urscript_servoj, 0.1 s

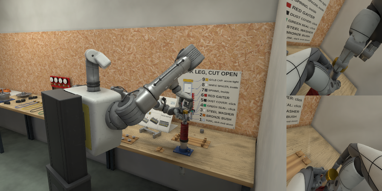R joints 123 44 -118 113 92 -80 144, 644 -157 297, 1 1 -100, 49 -87 -1, 16, tips 15 27 134, 16 70 135, 7 48 67, -11 46 60. L joints 73 35 -79 82 -75 7 -129, 637 -171 241, -24 -88 -40, -97 26 0, 1, tips 17 -38 133, 18 -61 135, 7 -49 67, -11 -47 61. Torso joints 694. Base. Camera -460 -852 741, 69 68 -26, 70 -71 0
servoj([2.1400, 0.7749, -2.0654, 1.9705, 1.5993, -1.3970, 2.5108]) # right
rq_move(216) # right
set_thumb([0.015, 0.027, 0.134]) # right
set_index([0.016, 0.070, 0.135]) # right
set_middle([0.007, 0.048, 0.067]) # right
set_ring([-0.011, 0.046, 0.060]) # right
servoj([1.2751, 0.6032, -1.3871, 1.4375, -1.3163, 0.1237, -2.2546]) # left
rq_move(252) # left
set_thumb([0.017, -0.038, 0.133]) # left
set_index([0.018, -0.061, 0.135]) # left
set_middle([0.007, -0.049, 0.067]) # left
set_ring([-0.011, -0.047, 0.061]) # left
set_torso([0.694])
set_base([0.000, 0.000, 0.0000])

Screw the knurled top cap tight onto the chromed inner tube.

servoj([2.1397, 0.6391, -2.0704, 1.7379, 1.9246, -1.5560, 2.7473]) # right
rq_move(253) # right
set_thumb([0.017, 0.052, 0.127]) # right
set_index([0.020, 0.050, 0.128]) # right
servoj([1.2881, 0.6090, -1.4035, 1.4439, -1.3230, 0.1110, -2.2344]) # left
rq_move(255) # left
set_thumb([0.016, -0.042, 0.132]) # left
set_index([0.019, -0.054, 0.133]) # left
set_middle([0.007, -0.049, 0.068]) # left
set_torso([0.693])
set_base([0.000, 0.000, 0.0001])
